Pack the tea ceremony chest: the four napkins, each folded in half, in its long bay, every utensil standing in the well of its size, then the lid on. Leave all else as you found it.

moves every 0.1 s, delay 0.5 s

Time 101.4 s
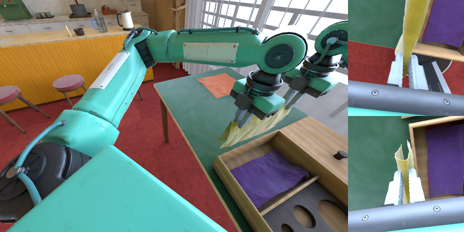C546 R599578336500600500541500409010e636540252 L551577315499600500541500409010e472537362

R504499491 L504500491
R504499491 L504500491
R504499491 L503500491
R503499491 L503500491500500499500
R503500491 L503501491
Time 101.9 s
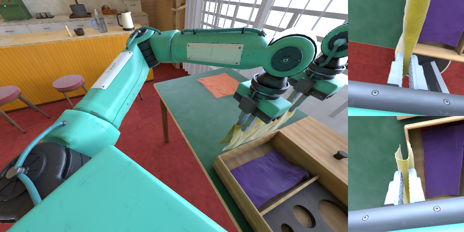C546 R601578333500600500541500409010e638540249 L552577312499600500541500409010e476536361

R503504492 L502505491
R503509492 L502510492
R501514494 L501514494
R501517496 L500517496
R500519498 L499519497
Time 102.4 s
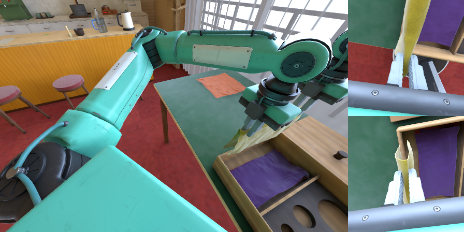C546 R603578328500600500541500409010e641541245 L555577307500600500541500409010e480536360

R499519499 L499519499
R499519500 L499519500
R499520500 L498520500
R499520500 L498520499
R500519498501500500500 L499520498501500500500
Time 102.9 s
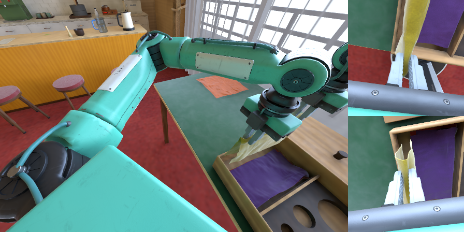C546 R605584325500600500541500409010e643544241 L556583304500600500541500409010e483539360

R502518494503500501500 L501519493503500501500e510505497
R504518489505500502500 L504518489504500502500e519501492
R506517486506500502500 L505516486505500503500
R506516486506500502500 L505516486505500502500
R505514486505500502500 L505515486505500502500
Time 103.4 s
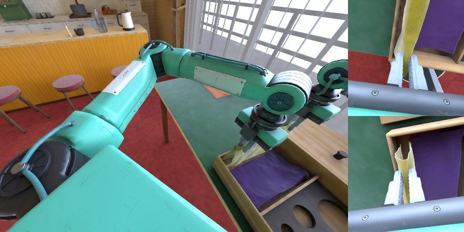C546 R605595325500600500541500409010e644549241 L556594304500600500541500409010e483545361

R505514486505500502500 L504514486505500502500
R505513486505500502500 L504513486505500502500
R505512486505500502500 L505512486505500502500
R505511487504500502500 L505512487505500502500
R505512488504500502500 L504512487504500502500
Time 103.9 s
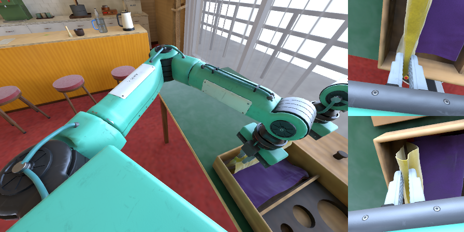C546 R607605320497600508541509409010e648556231 L559604299497600508541508409010e492547357

R504512489504500501500 L503511488503501501500
R504511489504500501500 L503511489503500501500
R503510490503500501500 L502511490503500501500
R503509490503500501500e501502486 L503510490503500501500
R503508491502500501500 L503508491503500501500
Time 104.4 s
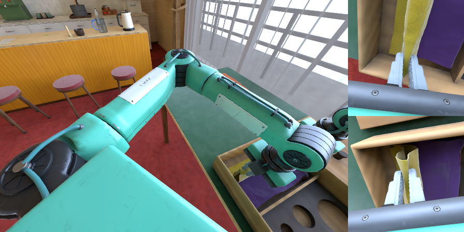C546 R610613313493598517540518410010e652561218 L562612292492598517541519411010e504548351

R503507491502500501500 L502507491502500501500
R503507492502500501500 L502507491502500501500
R503506493502500501500 L502506492
R502505493 L502505492501500501500
R502505493501500500500 L501505493501500501500
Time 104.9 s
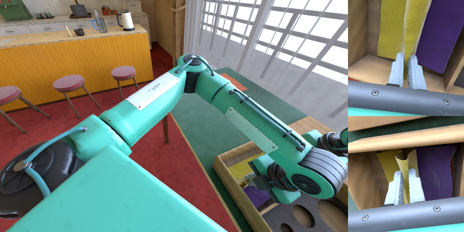C546 R613619307490597523539525412010e653564208 L564618286490597523540525412008e512550345

R502504493502500500500 L501505493
R502504493 L501504494501500500500
R502503494501500500500 L501503494501500500500
R501503495 L501503494501500500500
L500502496
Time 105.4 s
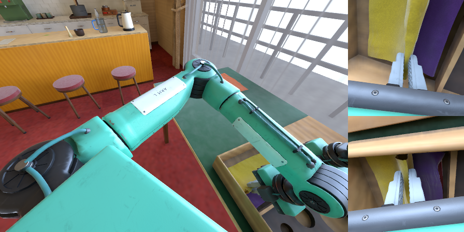C546 R615623303488596526539529412010e653566201 L566622282488596526539529413008e518552340

R500500499
hold
hold
R499499500501500500515 L498499500500500500516
hold
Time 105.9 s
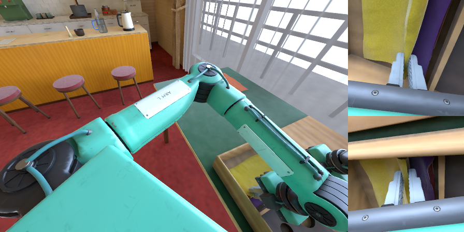C546 R616626300488595528539531413010e653567197 L568625279487595528539531413008e521553337

L499499500
hold
hold
hold
R499495498499500500500 L499496498
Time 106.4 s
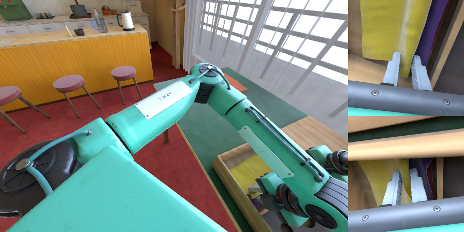C546 R616626300487595529539531413024e653567196 L568625278487595528539531413024e521554337

R499492497 L500493497
R500489496499500499500 L500490497499500500500
R500489496498500499500 L500489497498500499500
R500487496498500499500 L500487497498500499500
R500485496497500499500 L500486497498500499503
R500482495496500498500 L501482497497500498500e496491503
R500479497495500498505 L501479498495500498503
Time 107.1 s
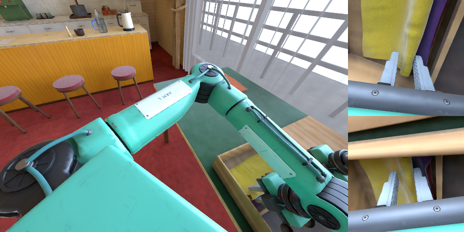C546 R616624299487595528539531413025e653566196 L568624278487595528539531413024e522553336

R500473501494500497500 L501474501493500497500
R501470506492500496505 L501471505492500497504
R501472512491500496500 L501472511492500496500
R502476516492500497503 L502477516492500496503
R507483520493500497500e497487532 L507484520493500497500e486501511
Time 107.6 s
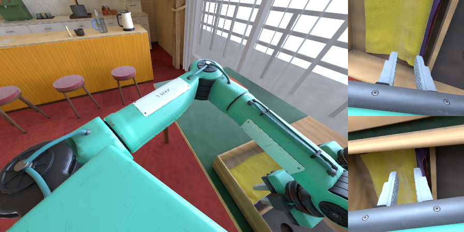C546 R617617297489597523539526412025e653563196 L569617276489596524539527412027e520550337

R513490523495500497504e496489530 L513490523495500498504e486502511
R521493527496500498500 L521493527496500498500
R527494530496500498503 L527494530496500498503
R531493531496500498500 L532494531497500498500
R534494531497500498500 L535495531497500498500
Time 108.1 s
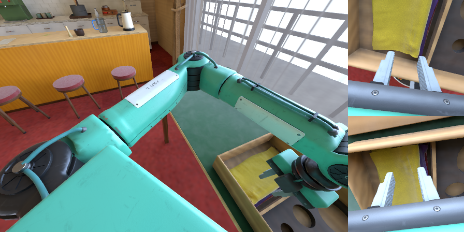C546 R619604301495599510541511409038e653557209 L570603281495599511541512409037e512547345

R535495528 L535495528
R533497525500500499503 L534496524500500499503
R530499521 L531498521e515499488
R528500519500500499500 L528500519e514499488
R525503517 L525502518e514502488
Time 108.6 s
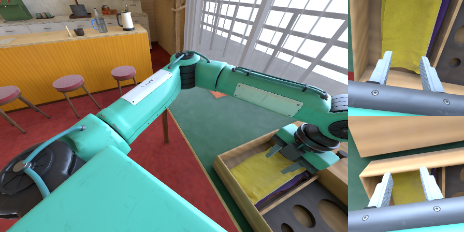C546 R631600316499600501541502409045e650553224 L582599295498600502541503409044e508548348

R522504516 L522504516e514505488
R519505514 L520504513e513505488
R517505512500500500500 L517504512500500499503e512503489
R514504510 L514504510
R512503509500500500503 L512503509
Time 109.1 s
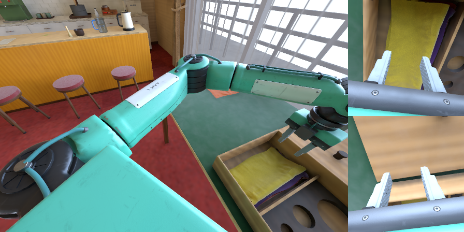C546 R648599329499600499541500409048e646552236 L600598308499600500541500409047e514549343

R509503507 L510503506
R508502505 L508503505
R506502504 L506502504
R505501503 L505501504
R502500502
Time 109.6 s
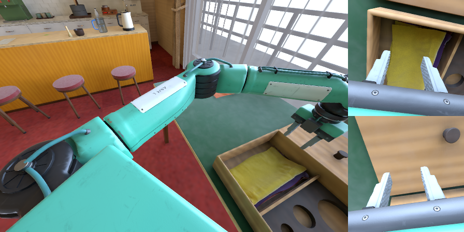C546 R659602336499600499541499409048e642553245 L611601316500600500541500409050e520550337

L500500500
hold
hold
hold
hold
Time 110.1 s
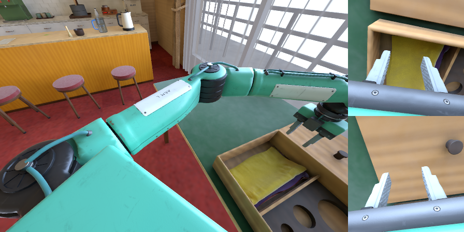C546 R664604339499600499541500409051e639553250 L615602319500600500541500409050e523552334

B501502500
B504506500
B509511500
B513517500
B518524500
L498499501 B522530500
B526535500
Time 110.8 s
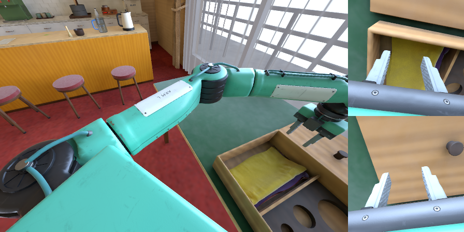C546 R664604340499600499541500409051e639553250 L616603319500600500541500409050e523552334

B529539500
B532544500
R499499499 B535548500
B538551500
B540554501
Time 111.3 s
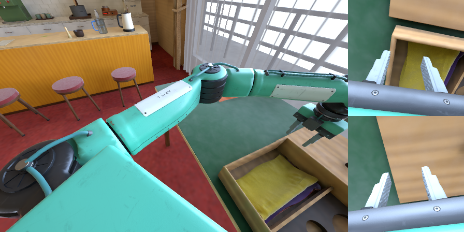C546 R664604340499600499541500409051e638554251 L616603319500600500541500409050e523552334

B542556501
B543558500
B543559500
B543559500
B543558500
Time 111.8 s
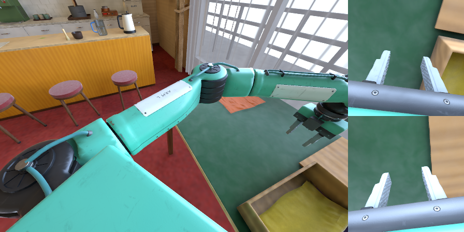C546 R664604340500600499541500409051e639554250 L616603319500600500541500409050e524552334

B543557500
B542556500
B540554500
B537551500
B534547501
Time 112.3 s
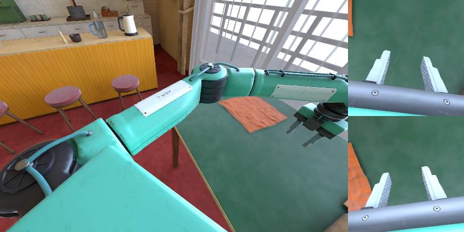C546 R664604340500600499541499409051e639553250 L616603319500600500541500409050e524552334

B532543501
B528538500
B525533500
B521528500
B517522500
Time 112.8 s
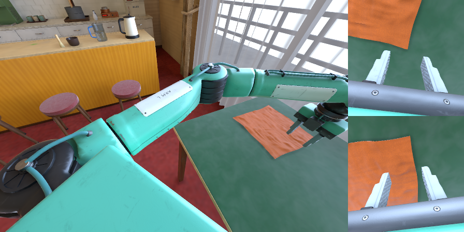C546 R664604339500600499541499409051e639553249 L616603319500600500541500409050e524552333

B512516500
B507510500
hold
hold
hold
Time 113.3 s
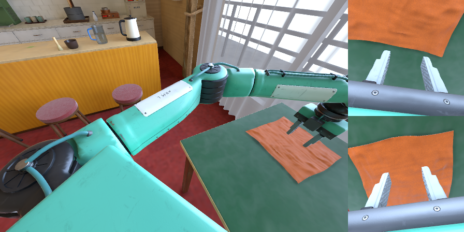C546 R664604339500600499541499409051e639553249 L616603318500600500541500409050e524552333

hold
hold
hold
hold
hold
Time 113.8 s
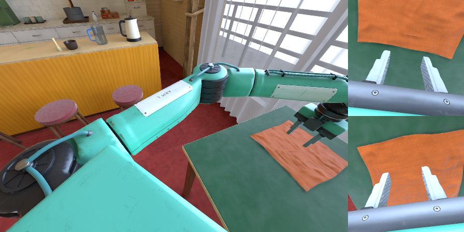C546 R664604339500600499541499409051e639553249 L616602319500600500541500409050e524552333

R499505499 L499505499
R499512499 L499513499
R500522499 L499522499
R500529498 L499528499
R500536497 L499536498
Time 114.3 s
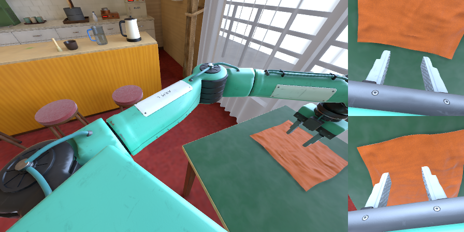C546 R664604340500600499541499409051e639553250 L616603319500600500541500409050e524552333

R501538497 L500539498
R501537497501500499500 L500538499e504520495
R501532498 L499532499e502515496
R500524498 L499523499
R499515499 L499516499
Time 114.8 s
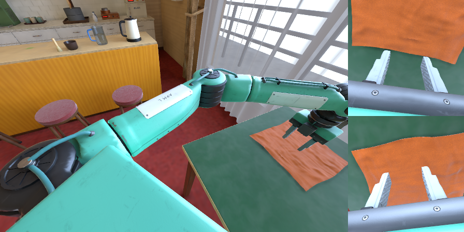C546 R665613339499600499541499409051e639558249 L616612319500600500541500409050e524557334

R499507499 L498508499
L498502499
hold
R498498499
hold
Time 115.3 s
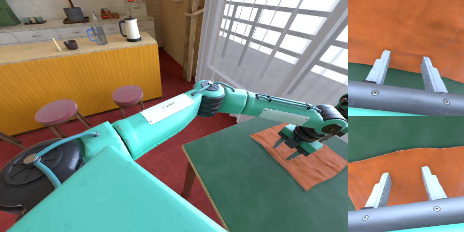C546 R666631338500600500541500409051e639566248 L616630318500600500541500409050e524566332

hold
hold
hold
L498498500
hold
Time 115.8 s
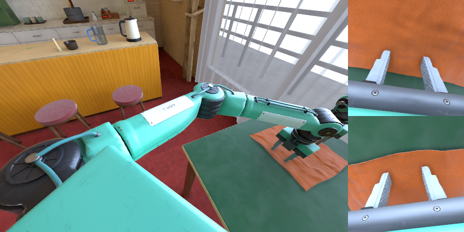C546 R666633338500600500541500409051e639567249 L616632318500600500541500409050e525567332

hold
L499499500
hold
R499500500
R499501500 L498501500
R498502499 L498502500
R498502499 L499502500
R498502499 L499502499
R499501500 L499502499
R499502500500500500497 L498502500500499500497
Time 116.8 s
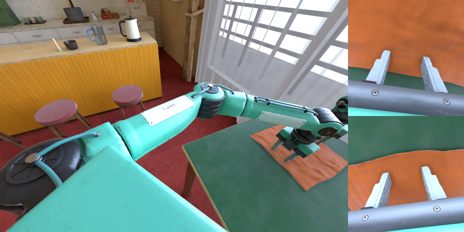C546 R666633338500600500541500409051e639568249 L616632318500600500541500409050e525567332

hold
L499502500500500500500
R499502499
R499503499500500500493 L498502500500500500493
hold
